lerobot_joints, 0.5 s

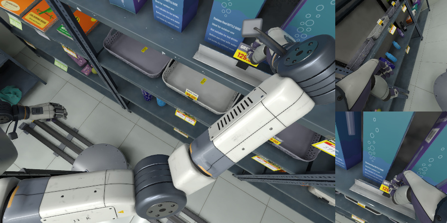R joints 72 43 -18 57 66 -88 -8, 684 -435 1382, 4 32 -95, 98 16 10, 0, tips 21 59 112, 20 69 126, 4 68 125, -12 69 122, -28 71 109. L joints -52 19 -14 124 9 -28 -19, 198 140 915, 12 0 -99, -82 56 -10, 41, tips 15 -19 124, 21 -75 126, 4 -74 125, -12 -75 122, -27 -77 109. Torso joints 941. Base. Camera 345 -461 1767, 25 23 -94, 64 -77 -2
{"right_j1.pos": 71.6, "right_j2.pos": 43.4, "right_j3.pos": -17.9, "right_j4.pos": 57.0, "right_j5.pos": 66.4, "right_j6.pos": -88.1, "right_j7.pos": -8.0, "right_grip.pos": 0, "right_thumb_x.pos": 21.1, "right_thumb_y.pos": 59.5, "right_thumb_z.pos": 112.1, "right_index_x.pos": 20.0, "right_index_y.pos": 69.0, "right_index_z.pos": 126.3, "right_middle_x.pos": 4.0, "right_middle_y.pos": 68.2, "right_middle_z.pos": 125.2, "right_ring_x.pos": -12.3, "right_ring_y.pos": 69.1, "right_ring_z.pos": 121.9, "right_little_x.pos": -27.9, "right_little_y.pos": 71.0, "right_little_z.pos": 109.5, "left_j1.pos": -51.9, "left_j2.pos": 18.7, "left_j3.pos": -14.3, "left_j4.pos": 124.4, "left_j5.pos": 9.3, "left_j6.pos": -27.9, "left_j7.pos": -18.8, "left_grip.pos": 42, "left_thumb_x.pos": 15.3, "left_thumb_y.pos": -18.9, "left_thumb_z.pos": 124.0, "left_index_x.pos": 20.7, "left_index_y.pos": -74.6, "left_index_z.pos": 125.6, "left_middle_x.pos": 4.2, "left_middle_y.pos": -74.3, "left_middle_z.pos": 125.3, "left_ring_x.pos": -12.2, "left_ring_y.pos": -75.2, "left_ring_z.pos": 121.6, "left_little_x.pos": -27.4, "left_little_y.pos": -76.8, "left_little_z.pos": 109.4, "t1.pos": 941.1, "forward.pos": 0.0, "left.pos": 0.0, "turn_left.pos": 0.0}

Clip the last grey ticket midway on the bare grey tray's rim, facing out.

{"right_j1.pos": 67.4, "right_j2.pos": 50.1, "right_j3.pos": -13.0, "right_j4.pos": 70.6, "right_j5.pos": 71.0, "right_j6.pos": -95.1, "right_j7.pos": -1.1, "right_grip.pos": 0, "right_thumb_x.pos": 22.6, "right_thumb_y.pos": 69.0, "right_thumb_z.pos": 104.9, "right_index_x.pos": 20.1, "right_index_y.pos": 59.5, "right_index_z.pos": 124.2, "right_middle_x.pos": 4.1, "right_middle_y.pos": 67.8, "right_middle_z.pos": 125.3, "right_ring_x.pos": -12.3, "right_ring_y.pos": 69.0, "right_ring_z.pos": 121.9, "right_little_x.pos": -27.7, "right_little_y.pos": 71.6, "right_little_z.pos": 109.3, "left_j1.pos": -51.9, "left_j2.pos": 18.7, "left_j3.pos": -14.4, "left_j4.pos": 124.4, "left_j5.pos": 9.3, "left_j6.pos": -27.9, "left_j7.pos": -18.9, "left_grip.pos": 42, "left_thumb_x.pos": 15.2, "left_thumb_y.pos": -19.0, "left_thumb_z.pos": 124.0, "left_index_x.pos": 20.7, "left_index_y.pos": -74.5, "left_index_z.pos": 125.6, "left_middle_x.pos": 4.6, "left_middle_y.pos": -74.2, "left_middle_z.pos": 125.0, "left_ring_x.pos": -12.4, "left_ring_y.pos": -75.4, "left_ring_z.pos": 121.6, "left_little_x.pos": -27.3, "left_little_y.pos": -77.1, "left_little_z.pos": 108.7, "t1.pos": 941.2, "forward.pos": 0.0, "left.pos": 0.0, "turn_left.pos": 0.0}
